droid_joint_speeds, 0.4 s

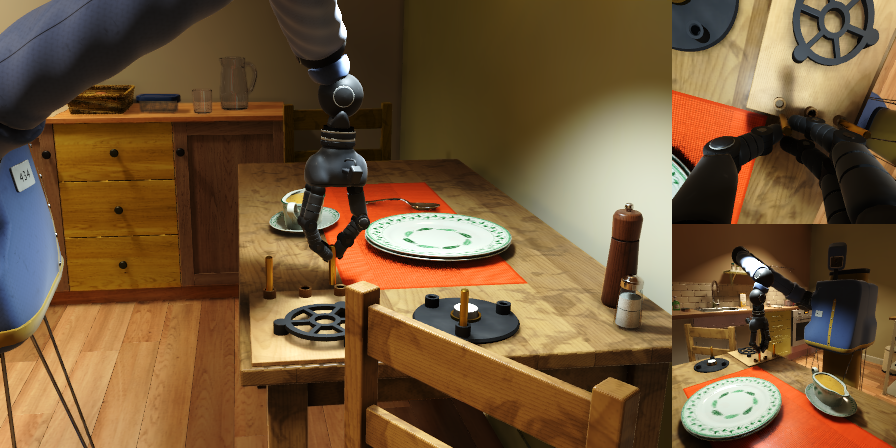R joints 125 22 -119 114 -68 26 -13, 656 -64 835, -6 -7 -100, -98 -17 8, 0, tips 0 -12 176, 15 14 178, -15 6 176. Torso joints 455. Base. Camera 430 -1298 1254, 18 94 -29, 98 -18 1

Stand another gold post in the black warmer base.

[0.10, 0.02, -0.01, -0.16, -0.10, 0.15, -0.21, 1.00, 0.000, 0.000, 0.000, 0.000, 0.000, 0.000, 0.000, 0.000, 0.000, -0.001, 0.000, 0.000, 0.000]
